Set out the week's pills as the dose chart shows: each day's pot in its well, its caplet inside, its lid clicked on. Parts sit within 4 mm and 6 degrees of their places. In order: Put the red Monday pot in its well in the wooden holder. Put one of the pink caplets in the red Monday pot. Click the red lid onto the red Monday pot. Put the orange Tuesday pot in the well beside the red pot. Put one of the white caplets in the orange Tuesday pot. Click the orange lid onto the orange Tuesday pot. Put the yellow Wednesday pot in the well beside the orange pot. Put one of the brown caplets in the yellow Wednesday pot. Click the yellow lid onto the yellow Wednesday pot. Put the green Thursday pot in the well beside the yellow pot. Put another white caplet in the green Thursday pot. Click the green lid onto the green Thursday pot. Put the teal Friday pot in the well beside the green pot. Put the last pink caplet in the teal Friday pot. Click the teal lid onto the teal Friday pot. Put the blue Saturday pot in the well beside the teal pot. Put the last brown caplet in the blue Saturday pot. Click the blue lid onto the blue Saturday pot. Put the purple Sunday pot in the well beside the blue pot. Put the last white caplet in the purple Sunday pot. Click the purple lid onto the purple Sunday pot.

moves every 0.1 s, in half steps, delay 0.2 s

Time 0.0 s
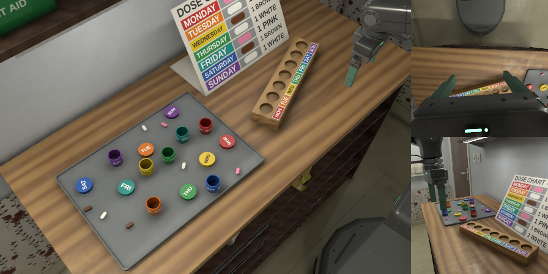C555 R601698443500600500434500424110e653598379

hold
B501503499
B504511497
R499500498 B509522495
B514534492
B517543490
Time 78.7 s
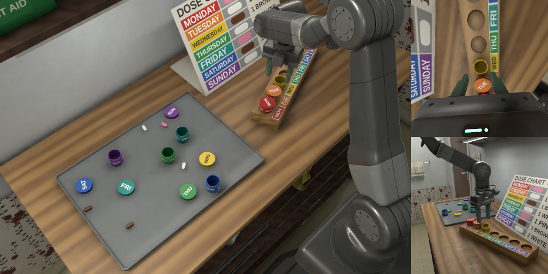C555 R550730468500600500587500451051e568616396

R424496417498508501500
R423498416498508501500
R421498417500508500500
R421498417500508500500
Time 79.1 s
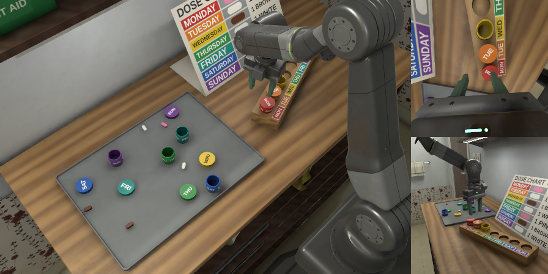C555 R532729448500600500584500445039e563612385

R423498416498508501500
R423498416498508501500
R423500416498508501500
R423500416498508501500
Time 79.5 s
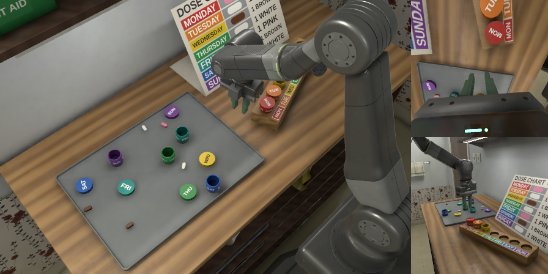C555 R515729431500600500580500440023e558610375

R424498417500508500500
R423498418500508500500
R424500417498508501500
R424500417498508501500
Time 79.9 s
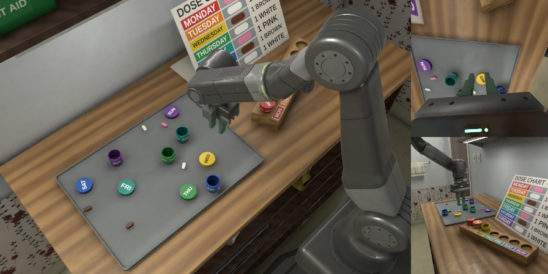C555 R498729413501600500576500436023e551610367

R424498417500508503500
R423498416500508503500
R424498417498508501500
R423498418500508500500
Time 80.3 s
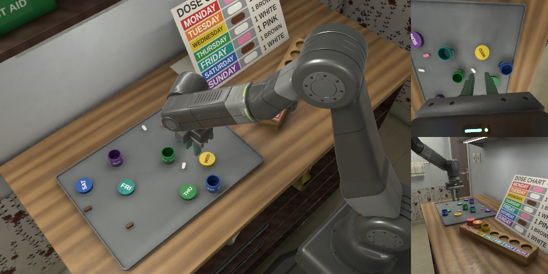C555 R483729397500600500573500431023e544612359

R423498418500508500500
R424498417498508501500
R425500419498508501500
R427502420498508501500
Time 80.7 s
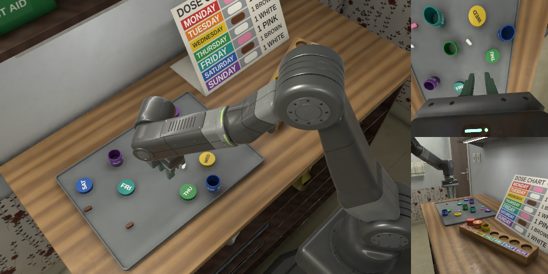C555 R466729380500600500568500427023e536616352

R430506425498508501500
R434512430500508503500
R447522440
R461530454500504500500
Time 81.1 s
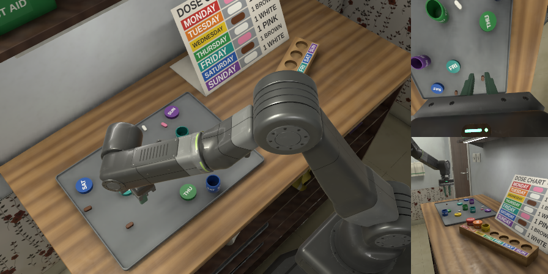C555 R450731364500600500564500423023e527623344

R477530475
R488524489
R499514496
hold
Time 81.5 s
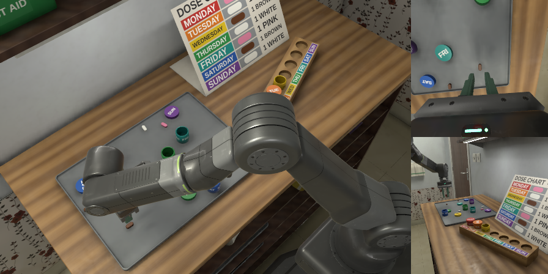C555 R444737357501600500562500422023e520628341

hold
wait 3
R504498502
hold
R504498502
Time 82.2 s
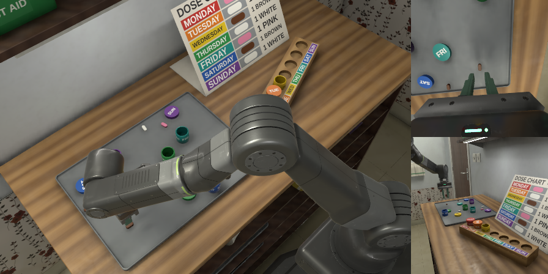C555 R444738357500600500563500422023e520628341

hold
hold
R506518501498502501500
R508540501498504501500
R508552501
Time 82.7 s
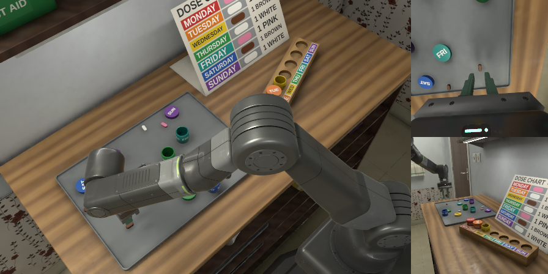C555 R445741357500600500562500421023e520629341

R503548500
R503538500
R503526500
R503512500
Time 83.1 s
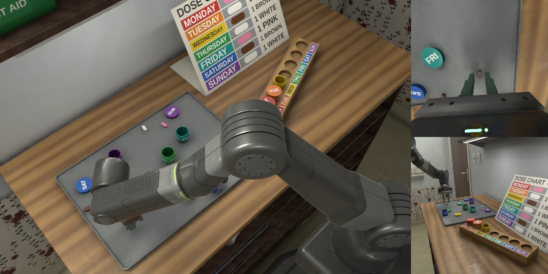C555 R445750357500600500561500421023e516633342

hold
hold
R502498499500500500477
hold
hold
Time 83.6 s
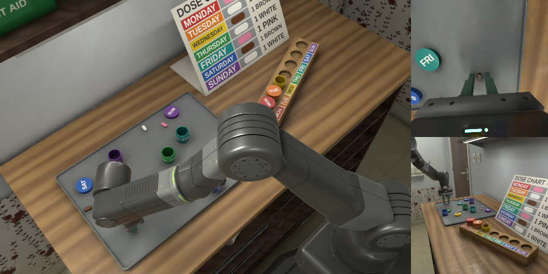C555 R445752357500600500561500421023e515634342

hold
hold
hold
hold
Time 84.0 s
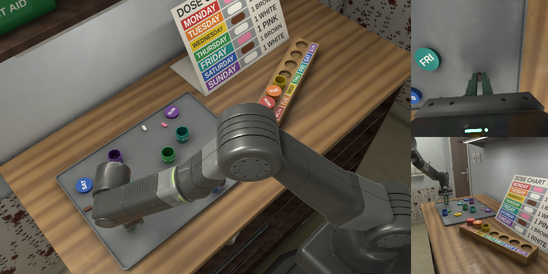C555 R445752357500600500561500421009e515634342

hold
R503474500
R503448500
R505430503
R511426507
R519430518500498500500
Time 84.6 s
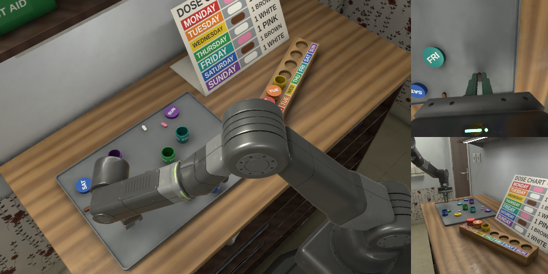C555 R446741358500600500561500421009e519630342

R532442531
R551460551500496500500
R565472566500492500500
R572484575502492499500
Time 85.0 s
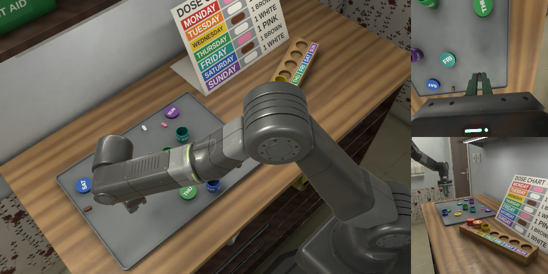C555 R452731364500600500563500422009e528622345

R575492578502492499500
R579498580500492500500
R579498580500492500500
R579498580502492499500
